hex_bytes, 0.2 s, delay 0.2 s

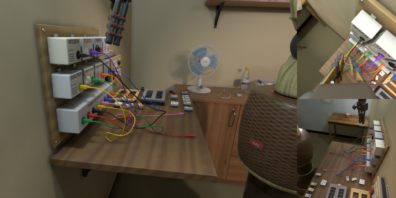R -118 14 657, -17 97 -15, -61 2 79, 18. Base. Camera 405, 1 31 95, 100 -4 0

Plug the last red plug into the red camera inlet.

6E06DF8AA8DD7DC460DD9800800800
